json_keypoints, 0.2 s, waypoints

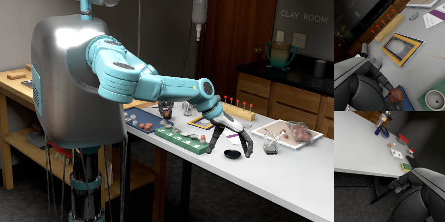R 323 -504 222, 0 1 -100, 91 -42 0, 96, tips 15 -12 123, 21 106 124, 4 106 125. L 428 201 83, 0 0 -100, -92 -39 0, 14, tips 15 -27 124, 15 -69 125, 7 -44 71. Base. Camera -394 -1588 829, 39 85 -35, 91 -41 4
{"right": {"points": [323.4, -504.4, 341.7, 270.8, -479.3, 221.8, 376.0, -528.1, 221.5], "thumb": [15.0, -12.0, 123.1], "index": [21.2, 105.6, 124.2], "middle": [4.0, 106.3, 125.3]}, "left": {"points": [428.2, 200.7, 202.7, 412.3, 194.7, 82.7, 443.6, 207.8, 82.7], "thumb": [15.2, -27.4, 123.9], "index": [15.2, -68.8, 125.2], "middle": [6.7, -43.8, 71.3]}, "base": [0.0, 0.0, 0.000]}

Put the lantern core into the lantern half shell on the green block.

{"right": {"points": [323.3, -504.6, 341.9, 270.7, -479.4, 222.0, 375.9, -528.1, 221.8]}, "left": {"points": [439.9, 145.9, 202.8, 425.6, 140.1, 82.8, 454.3, 151.8, 82.8], "thumb": [15.2, -29.8, 124.4], "index": [15.3, -66.6, 124.3], "middle": [6.6, -43.8, 71.8]}, "base": [0.1, 0.1, 0.000]}
